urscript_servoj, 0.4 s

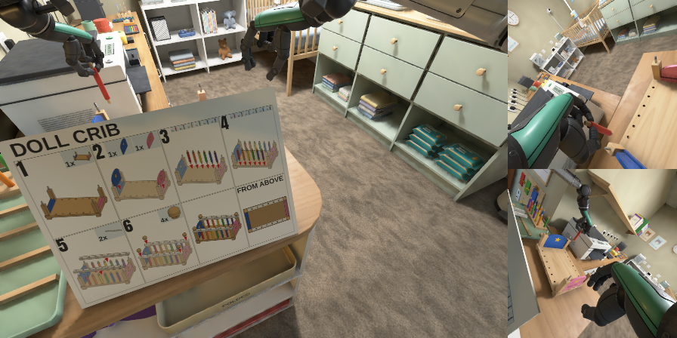R joints 109 10 -86 53 121 -51 -34, 653 107 259, 10 28 -96, 34 89 29, 34, tips 15 22 124, 24 71 125, 6 71 125, -10 40 66, -21 39 60. L joints -61 131 66 32 116 -58 -18, 681 547 214, 1 1 -100, -100 -6 -1, 3, tips 18 -34 106, 18 -58 108, 6 -45 63, -10 -43 56, -22 -42 51. Torso joints 190. Base. Head 11 34. Camera 170 17 458, 69 16 -71, 19 -98 -4
servoj([1.9002, 0.1787, -1.5073, 0.9178, 2.1115, -0.8949, -0.6009]) # right
rq_move(166) # right
set_thumb([0.015, 0.022, 0.124]) # right
set_index([0.024, 0.071, 0.125]) # right
set_middle([0.006, 0.071, 0.125]) # right
set_ring([-0.010, 0.040, 0.066]) # right
set_little([-0.021, 0.039, 0.060]) # right
servoj([-1.0695, 2.2949, 1.1468, 0.5543, 2.0184, -1.0073, -0.3184]) # left
rq_move(248) # left
set_thumb([0.018, -0.034, 0.106]) # left
set_index([0.018, -0.058, 0.108]) # left
set_middle([0.006, -0.045, 0.063]) # left
set_ring([-0.010, -0.043, 0.056]) # left
set_little([-0.022, -0.042, 0.051]) # left
set_torso([0.190])
set_base([0.000, 0.000, 0.0000])
set_head([0.1993, 0.5994])

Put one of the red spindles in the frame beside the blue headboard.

servoj([1.9086, 0.1792, -1.5231, 0.9174, 2.1305, -0.8896, -0.6060]) # right
servoj([-1.1246, 2.2728, 0.9651, 0.6350, 2.1944, -0.8245, -0.3467]) # left
rq_move(255) # left
set_thumb([0.018, -0.036, 0.105]) # left
set_index([0.019, -0.052, 0.105]) # left
set_ring([-0.010, -0.043, 0.055]) # left
